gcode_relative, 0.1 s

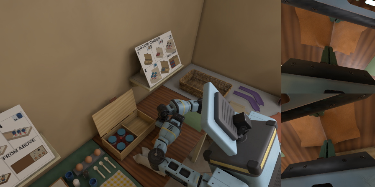R 574 -6 51, -7 -1 -100, -1 100 -1, 2. L 483 -11 50, 8 0 -100, 2 -100 0, 2. Base. Camera 132 733 1141, 51 -57 -65, -74 -67 0

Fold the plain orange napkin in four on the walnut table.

T1 G91 G1 X0.0 Y-0.2 Z1.5 A0.0 B0.0 C0.0 S5.5
T2 G91 G1 X0.0 Y0.1 Z0.8 A0.0 B0.0 C0.0 S0.0
